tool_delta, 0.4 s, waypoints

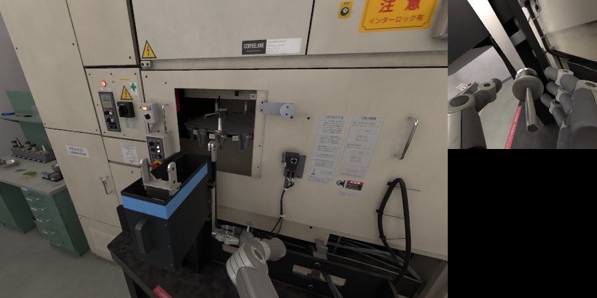R -13 784 725, -95 1 32, 27 56 78, 86, tips 0 -52 176, 30 49 178, 0 58 178, -30 51 179. Base. Head 8 22. Camera 1891, 0 37 93, 100 0 0

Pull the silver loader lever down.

R511501392501500501502t500500500i500500500m500501499r500511498 B500500499
